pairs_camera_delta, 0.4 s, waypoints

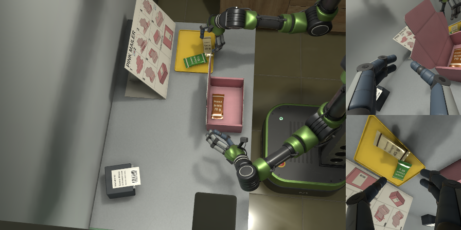R 163 -328 2023, -20 50 84, 66 70 -26, 71, tips 0 -45 146, 12 43 147, -12 43 146. L 158 73 1748, -68 -64 36, 57 -14 81, 29, tips 0 24 145, 12 -23 147, -12 -22 146. Base. Camera 1831, -6 -42 -91

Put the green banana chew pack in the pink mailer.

R: position x=-21 y=+13 z=+15 rotation rx=+2.4 ry=-2.0 rz=-13.1 grip=-16 thumb thumb_x=+0 thumb_y=+11 thumb_z=+0 index index_x=+0 index_y=-9 index_z=+0 middle middle_x=+0 middle_y=-9 middle_z=+0 | L: position x=+0 y=+0 z=+0 grip=+1 thumb thumb_x=+0 thumb_y=+0 thumb_z=+0 index index_x=+0 index_y=+0 index_z=+0 middle middle_x=+0 middle_y=+0 middle_z=+0 | base forward=+0 left=+0 turn_left=+0.0
